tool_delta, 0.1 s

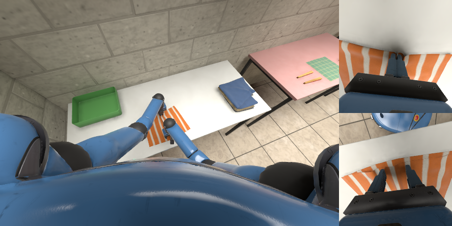R 2 884 276, 1 100 0, -94 1 -35, 55. L -76 899 472, -1 100 0, 94 1 35, 4. Base. Head 5 62. Camera 914, 0 88 47, 100 0 0

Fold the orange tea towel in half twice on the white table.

R497498504499500498493 L500500500500500500501
